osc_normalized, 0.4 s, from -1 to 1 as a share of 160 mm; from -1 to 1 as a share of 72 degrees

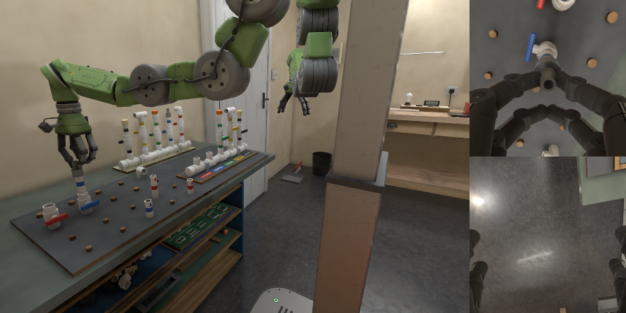R 262 -542 249, 0 -1 -100, 99 -16 0, 126, tips 18 -74 147, 18 74 147, -18 74 147, -18 -74 147. L 618 339 179, 0 1 -100, 97 26 0, 9, tips 19 12 147, 18 -12 146, -18 -6 143, -18 5 144. Base. Camera -162 664 417, 52 -80 -31, -84 -54 -2

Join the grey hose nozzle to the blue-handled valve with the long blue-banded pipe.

[0.000, 0.000, 0.000, 0.000, 0.000, 0.000, -1.00, 0.000, 0.000, 0.000, 0.000, 0.000, 0.000, 0.000, 0.000, 0.000, 0.000, 0.000, 0.000, -0.008, -0.002, -0.079, 0.000, 0.000, 0.000, 1.00, 0.000, 0.000, 0.000, 0.000, 0.000, 0.000, 0.000, 0.000, 0.000, 0.000, 0.000, 0.000, 0.000, 0.000, 0.000]
